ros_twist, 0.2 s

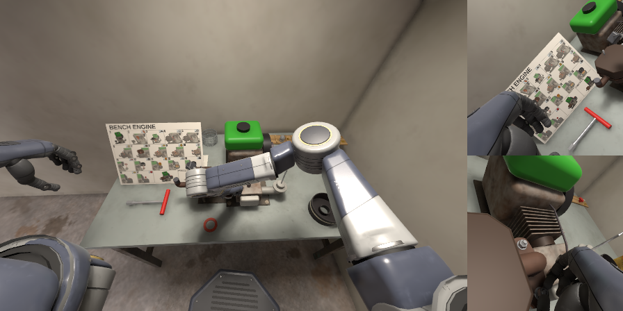R 425 50 112, -1 -2 -100, 74 -68 1, 2, tips 18 34 106, 19 58 107, 7 44 66, -10 42 59, -21 41 54. L 296 437 362, 0 -1 -100, -99 17 0, 35, tips 15 -22 124, 21 -72 126, 4 -72 125, -13 -73 121, -28 -74 110. Base. Head 5 47. Camera 111 9 677, 68 5 -73, 8 -100 0

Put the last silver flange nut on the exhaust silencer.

right_twist: {linear: {x: 0.000, y: 0.000, z: 0.000}, angular: {x: 0.00, y: -0.01, z: -0.64}}
right_gripper: {position: 0.000}
right_thumb: {thumb_x: 0.000, thumb_y: 0.000, thumb_z: 0.000}
right_index: {index_x: 0.000, index_y: 0.000, index_z: 0.000}
right_middle: {middle_x: 0.000, middle_y: 0.000, middle_z: 0.000}
right_ring: {ring_x: 0.000, ring_y: 0.000, ring_z: 0.000}
right_little: {little_x: 0.000, little_y: 0.000, little_z: 0.000}
left_twist: {linear: {x: 0.000, y: 0.000, z: 0.000}, angular: {x: 0.00, y: 0.00, z: 0.00}}
left_gripper: {position: 0.035}
left_thumb: {thumb_x: 0.000, thumb_y: 0.000, thumb_z: 0.000}
left_index: {index_x: 0.000, index_y: 0.000, index_z: 0.000}
left_middle: {middle_x: 0.000, middle_y: 0.000, middle_z: 0.000}
left_ring: {ring_x: 0.000, ring_y: 0.000, ring_z: 0.000}
left_little: {little_x: 0.000, little_y: 0.000, little_z: 0.000}
cmd_vel: {linear: {x: 0.000, y: 0.000}, angular: {z: 0.00}}
head: {pan: 0.00, tilt: 0.00}
